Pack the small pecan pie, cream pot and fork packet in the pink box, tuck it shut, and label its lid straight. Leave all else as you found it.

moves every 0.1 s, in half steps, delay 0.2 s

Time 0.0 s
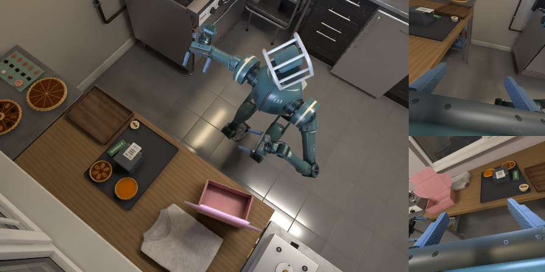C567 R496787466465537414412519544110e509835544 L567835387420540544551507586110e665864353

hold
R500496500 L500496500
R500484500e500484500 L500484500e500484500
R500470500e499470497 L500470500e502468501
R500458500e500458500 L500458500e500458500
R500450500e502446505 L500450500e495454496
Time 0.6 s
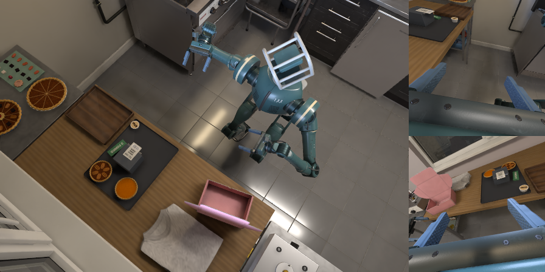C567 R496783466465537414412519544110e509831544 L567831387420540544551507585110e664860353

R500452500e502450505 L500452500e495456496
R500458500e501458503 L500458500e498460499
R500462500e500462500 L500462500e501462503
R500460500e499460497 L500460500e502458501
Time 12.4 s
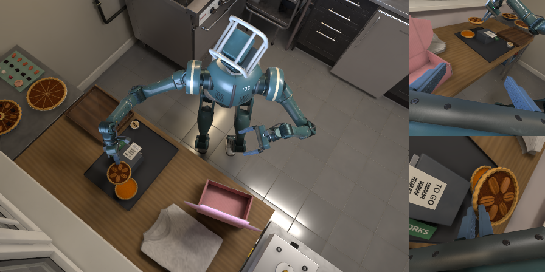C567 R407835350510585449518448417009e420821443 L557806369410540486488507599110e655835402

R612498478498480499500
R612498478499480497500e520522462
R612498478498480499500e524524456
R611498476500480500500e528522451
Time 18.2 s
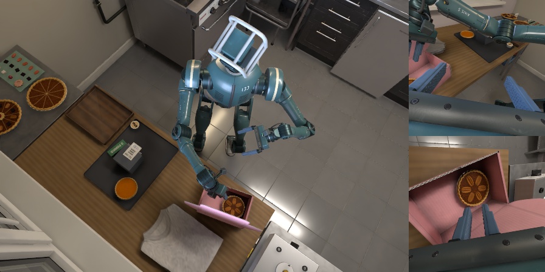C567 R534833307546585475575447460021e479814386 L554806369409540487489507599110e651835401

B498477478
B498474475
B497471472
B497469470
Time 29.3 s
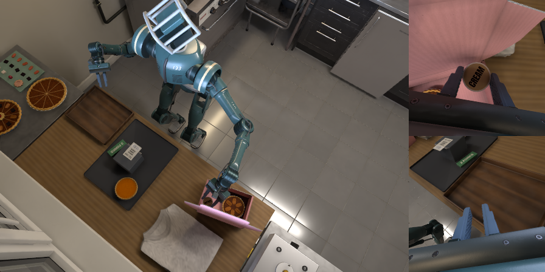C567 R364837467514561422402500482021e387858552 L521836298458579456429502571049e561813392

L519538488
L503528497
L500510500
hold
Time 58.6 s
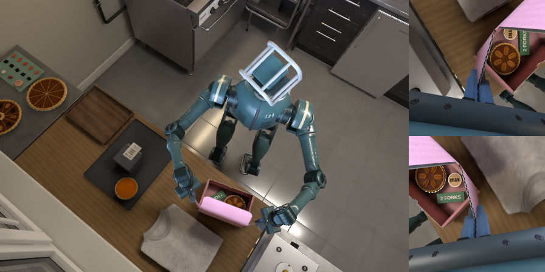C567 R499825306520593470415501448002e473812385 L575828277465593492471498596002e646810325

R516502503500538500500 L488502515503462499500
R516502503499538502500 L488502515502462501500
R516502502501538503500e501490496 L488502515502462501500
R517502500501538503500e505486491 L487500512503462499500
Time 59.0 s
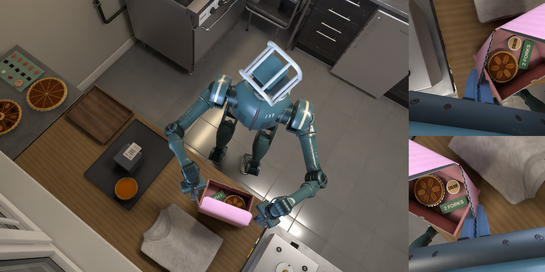C567 R503825307510594466404501474002e474813385 L573828281470594482445498584002e646811325

R515502499501538503500e508488490 L485500512503462499500
R515502499501538503500e505480491 L485502512502462501500
R515504499499538502500e503476492 L485502512502462501500
R515504501499538502500e503472492 L485502512499462502500
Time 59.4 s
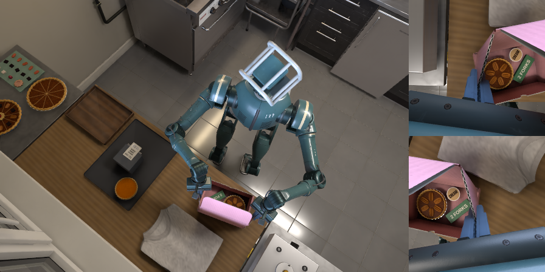C567 R507825307500594465400501502002e475810383 L571827283477594474424499565002e643811325

R515504501497538503500 L485502512499462502500e486488497
R513506500497538503500e511484487 L486504510497464503500e492484497
R515508501492536504500e507482492 L490506511494466506500e494492498
R513510507487530506500e501492498 L493508514489468507500e506496500
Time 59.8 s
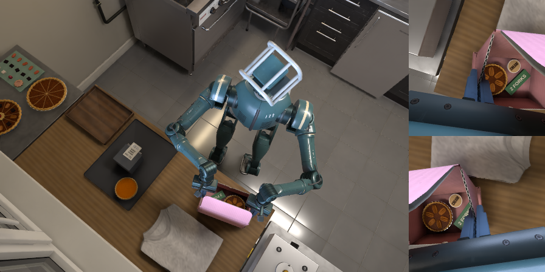C567 R510825307489593465404500530002e476805381 L568828286485593466409500541002e640809324

R510516514480518510500 L500514519480480510500e525506502
R507522522470508513500 L507520522472492513500
R506526525467502514500 L511524523467498514500
R504526525467500516500 L511526523467500514500
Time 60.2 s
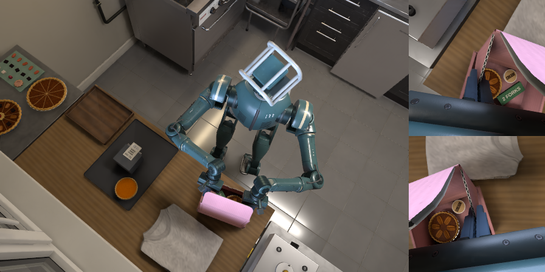C567 R514827309478586454411502545002e474807383 L567830290487587452403499525002e645811325

R502528524469500516500 L512526521467502514500
R503528522469498516500 L512526519467504514500
R500526519472494518500 L514526515469508510500
R497524516476490519500 L512524513470512506500
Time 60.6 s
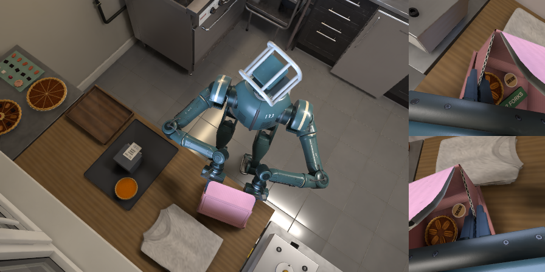C567 R515833314471569434410504543002e469813390 L569835294478569431404496527002e654818328

R493518513481490517500 L512518508476512502500
R495514509488492511500 L508512507484510503500
R495506502495498507500 L505506504493506502500
L502502501
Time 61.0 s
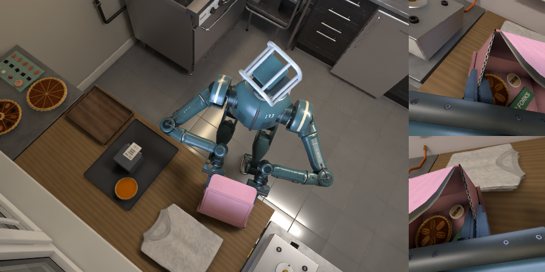C567 R515837318470553421406500535002e465817396 L571840297471554421406500535002e661822332

R496500499
hold
L500500500499500502520
L501500503
L502502507
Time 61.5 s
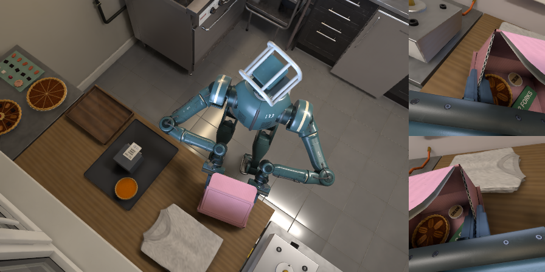C567 R515838318470552420406499534002e465817396 L571840297470552420407501536002e662822332

L505502515501504503500
L513504524501508503500
L526506539500516500500
L539506546500524500500
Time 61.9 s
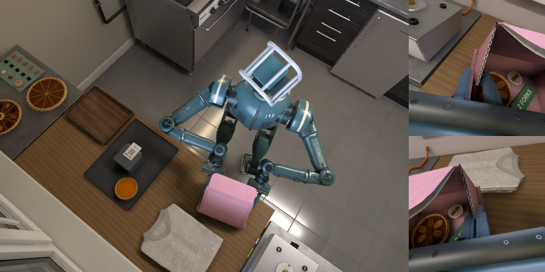C567 R515838318469552420406499535002e465817396 L572841299468552421407500538022e665822333

L555496519500530500500
L563482484499534497508e614438566
L546454461494534492500e582432550
L516432448489530488500e536442519
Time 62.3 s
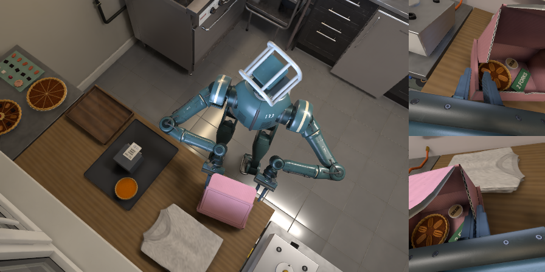C567 R515838318469552420406499535002e465817396 L582841305454552428416500554022e685815344

L493418442486526485500
L483414441484524479500
L476414449484526479500
L468420459484526479533
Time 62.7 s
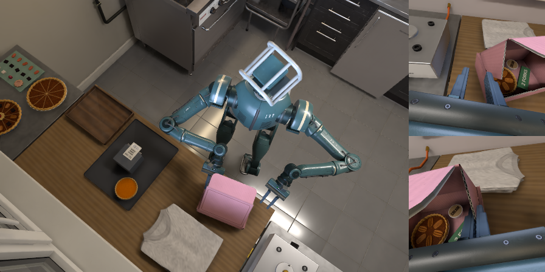C567 R515838318469552421406498535002e465817396 L585826294444552435430513571030e688805344

L454432480484526479500
L439446504484528479500
L426462529483528481500
L418472545485528482500e438470465
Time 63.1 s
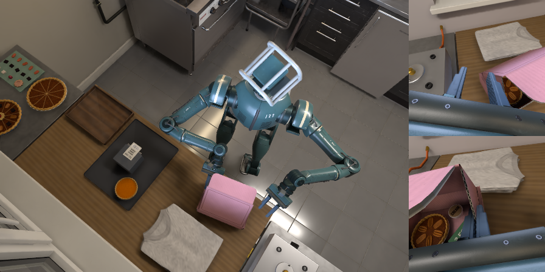C567 R515838318469552421406498535002e465817396 L576810287440554441449531580047e679798336

L414476552485528482500
R500500500498500499520 L413476554485528482500
R499500502 L412482558487530483500
R502500507 L412486558487530483500
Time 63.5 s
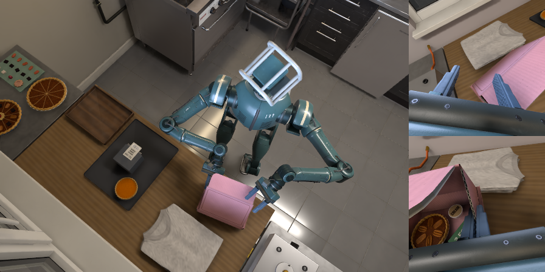C567 R515838318469552421406498535003e465817396 L559803296435556448472546584063e664792329

R505502517497496501500 L415496561487530483500
R506504530500490500500 L418506564488532485500
R502506549500482500500 L425516562489530488500e437486492
R491504561500476500500 L436524556493526491500
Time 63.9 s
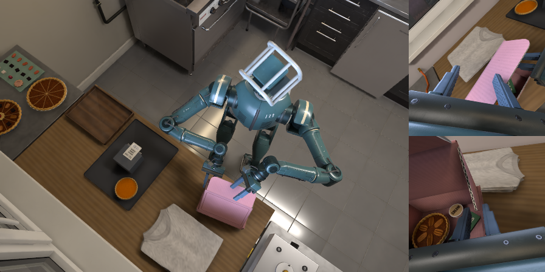C567 R515838321471551419406499533022e464817399 L540801309432560458498556583063e647788325

R462496548500468500500 L463532540496516494500
R436488520503464499478 L488536521
R432492476504462499500e465448604 L500526506
R439500438508464503500
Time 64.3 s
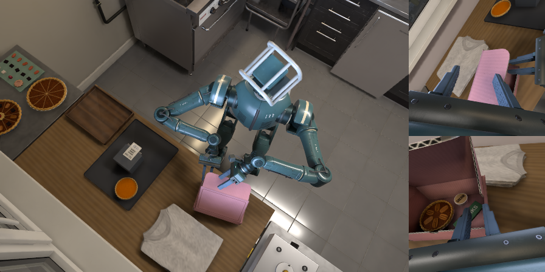C567 R510838331487552415401498514022e453812422 L529807320430562465514560579063e640788324

R443508414509464503500
R448510407509464503500
R457508411507464505500
R467508418507464505500
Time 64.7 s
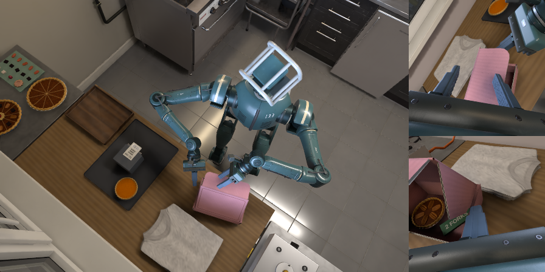C567 R497839317509557418401496486000e452805424 L529809320430562466514560579063e640789324

R480510431507464505500
R492510444507464505500
R508510458507462505500
R520510469507460505500
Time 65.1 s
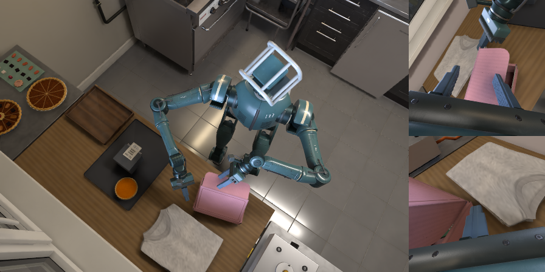C567 R491841301528562427408495460000e455804412 L529809320430562466514560579063e640789324

R525510477505460504500
R526510480506462502500 L500502500
R526510480506462502500
R526510480505462504500
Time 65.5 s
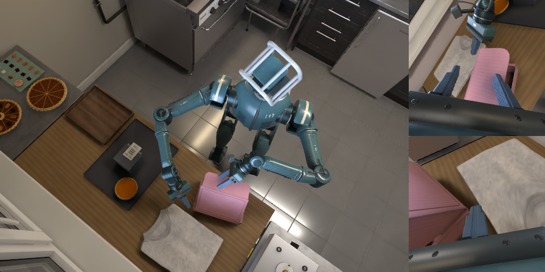C567 R495843295546566441424496435000e461808400 L529809320430562465514560579063e640789324

R526510482505462504500
R528512482505464504500
R544528477505472504500
R557540476503480503500
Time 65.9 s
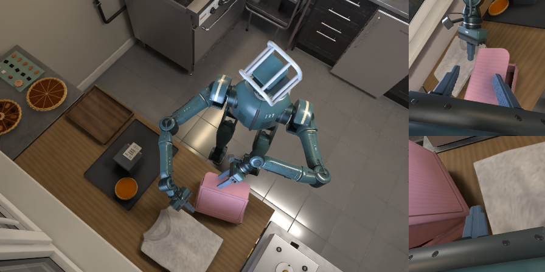C567 R501845291560569459445498416000e471809386 L529809320430562465514560579063e640789324

R552540486
R537528498
R520516503
hold
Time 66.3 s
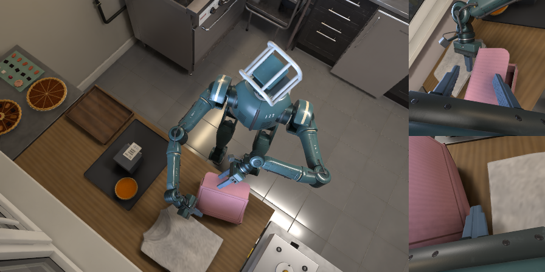C567 R511852287563571468456499410000e479811380 L529809320430562466514560579063e640789324

hold
hold
hold
hold
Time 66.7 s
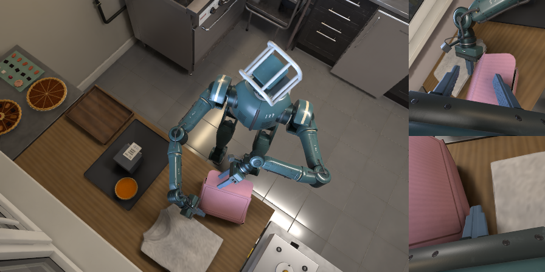C567 R513853288563571468456499410000e479812380 L529809320430562466514560579063e640789324

L502518507502496501500
L505538515501490503500
L507556515503488503500
L507560511506490502500
L504564499509490503500
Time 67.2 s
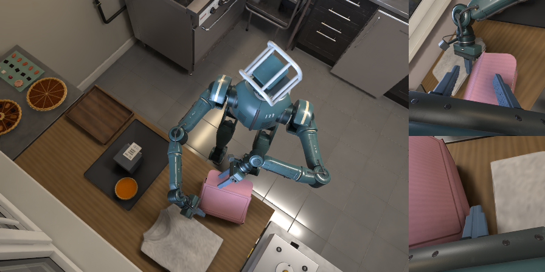C567 R513853288563571468456499410000e479812380 L530814322431562463510559580063e640792324

L501564490511488506500
L500562481513488507500
L500562477513488507500e508542503
L502564484511488506500e505540504
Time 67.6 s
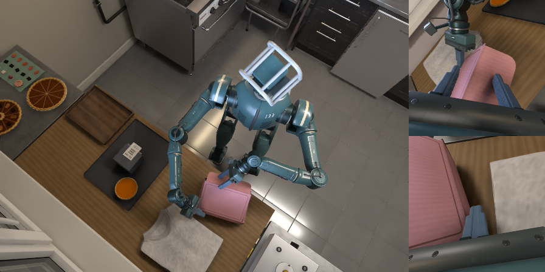C567 R513853287563571468456499410000e479812380 L531826322431562462502553585063e641801324

L504562495509488505500e505538504
L504548499509490505500e507536505
L503532497509490505500e505526504
L501514496505492504500e501516503
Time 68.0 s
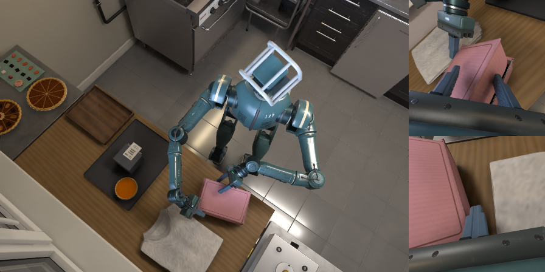C567 R513853287563571468456499410000e479812380 L531839321432563462493545589063e642809324

L501506496e497504501
L499502496e500502500
hold
R498500499 L499502496500498500515
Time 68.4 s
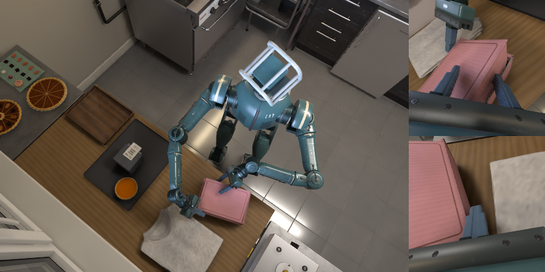C567 R513853287563571468456499410000e479812380 L532841321432562462488542590063e642811325

R487488500500498500500 L497506503503494503500
R475474500500494500500 L495512513508490507523
R457454502500492500500 L494518523516486510500
R450442510500492500500 L494526523519484511500
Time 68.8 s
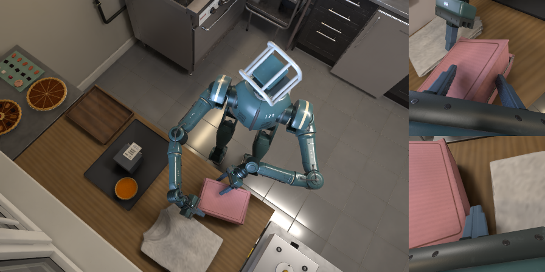C567 R511852287563571469457499410000e479810379 L532843322432562462485540591083e642813325

R456434527 L495538520516486508500
R466434543500498500500 L497544514511492506500
R476436551 L497538508506496502500
R483440549e454474545 L499530502
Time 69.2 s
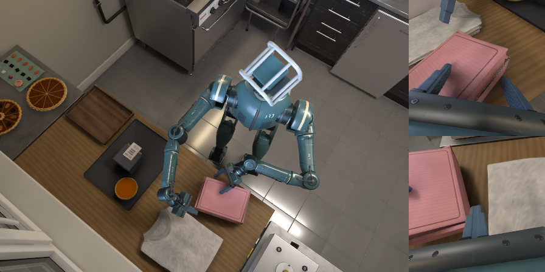C567 R501839291565571471461499408000e474804383 L531849326432562461473528592093e640821327

R489454538e467476533 L500518500
R493470527
R495488513
hold
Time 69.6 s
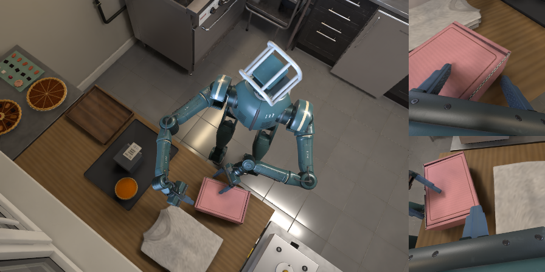C567 R498827301564571471461498408000e466800391 L530853327431561461472528592093e640824328

hold
R501500498
hold
hold
hold
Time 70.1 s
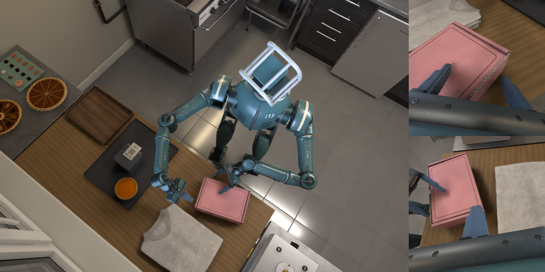C567 R498826302565571472461499408000e466800391 L530853327431561461472528592093e640824328

hold
R499502497
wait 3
L502488501
L506466502e501472492
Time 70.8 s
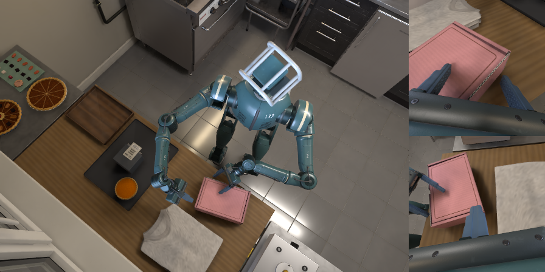C567 R497826302565571472461499408000e466800391 L530853327431561461472528592093e640824328

L514436496e513454488
L529424491
L549434475
L567450462
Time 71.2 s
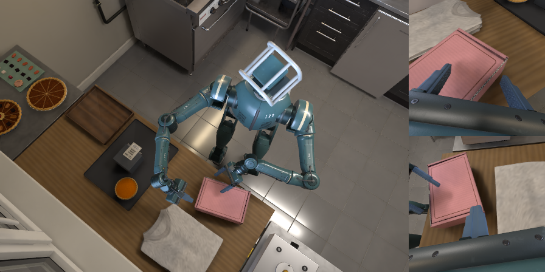C567 R497826302565571472461499408000e466799391 L534841326432562462472526592093e643816326

L572458458
L567462460
L552470467
L535480479
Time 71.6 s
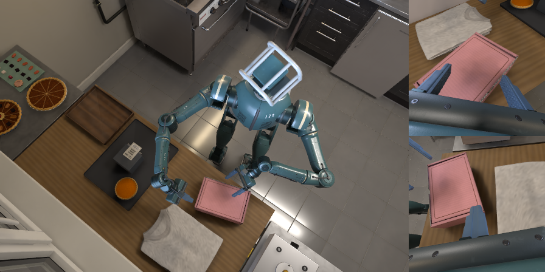C567 R497826302565571472461499408000e466799391 L548832318432562462472526592093e659809328

L517490489
hold
L500500500
L500500500
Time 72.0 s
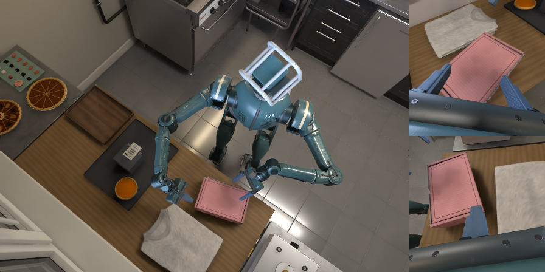C567 R497826302565571472461499408000e466799391 L553829315432562462472526592093e664808329

hold
R500498500501500498500
R503498499499500497500
R503498497495498496500
R503498497492498493500
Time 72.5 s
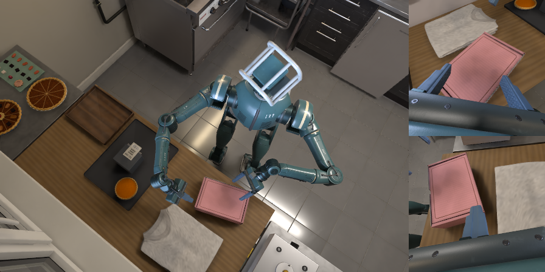C567 R498826302565570472461499408000e466799391 L553829315432562462472526592093e664808329

R503496497489500490500
R503494497487500489500e493528513
R504488495483500488500
R502488494482500485500
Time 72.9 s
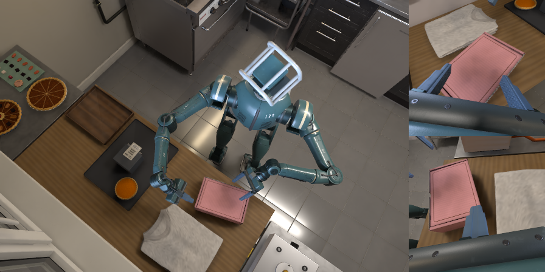C567 R498825301570563467462494408000e465803393 L553829315432562462472526592093e664808329

R498482495478502484500e492532516
R491480495474504482500e491540525
R485476495473506482500e491538525
R477470498471508481500e490536528
